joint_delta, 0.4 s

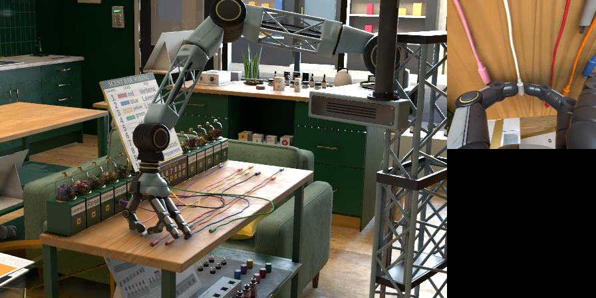R joints -35 75 36 84 -49 31 -102, 416 676 888, -10 18 -98, -98 -21 7, 11, tips 0 -18 157, 30 124 157, 0 16 160, -30 125 157. Torso joints 753. Base. Camera -1015 1937 1569, 65 -73 -22, -74 -67 2

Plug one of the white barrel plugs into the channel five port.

R498506497496498497500501t500500500i500499500m500501500r500500500 B500500500
